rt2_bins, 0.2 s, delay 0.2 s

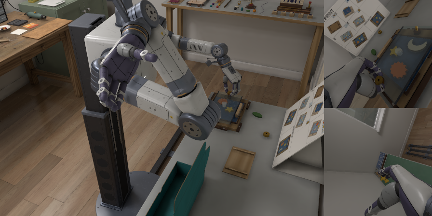R 301 -534 645, 66 -75 5, -62 -58 -53, 96, tips 15 -12 123, 21 106 124, 4 106 125, -13 107 122, -28 104 102. L 419 385 53, -1 1 -100, -86 52 1, 19, tips 15 -29 124, 24 -62 125, 6 -64 125, -10 -42 57, -22 -41 52. Base. Camera 524 -985 940, -27 76 -59, 95 31 -3

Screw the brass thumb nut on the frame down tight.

0 128 128 128 128 128 128 0 128 128 128 128 128 128 128 128 128 128 128 128 128 128 128 128 128 128 126 128 53 244 128 128 128 128 128 128 128 128 128 128 128 128 128 128 128 128 128 128
